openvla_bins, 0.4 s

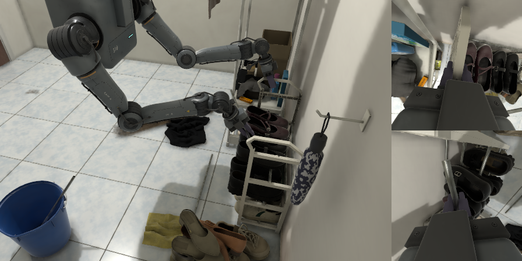R 232 13 1222, 64 60 48, -76 56 32, 14. L 396 -236 1447, 39 81 44, -25 56 -79, 21. Base. Camera 1309, 1 -77 -64

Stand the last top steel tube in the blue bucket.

62 120 159 115 87 94 0 126 132 121 143 130 126 136 128 128 128
